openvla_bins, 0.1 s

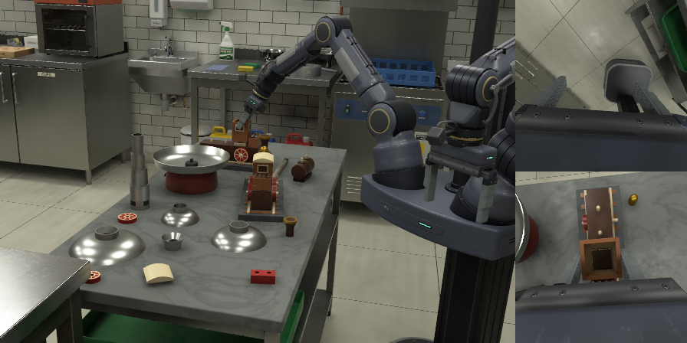R -56 -174 2121, -51 77 38, 24 -30 92, 56. L 366 62 1085, -3 95 31, -54 -28 79, 110. Base. Camera 1441, 3 -95 -31

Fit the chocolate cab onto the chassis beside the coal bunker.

128 130 128 128 128 128 108 128 128 128 128 128 128 255 128 128 128
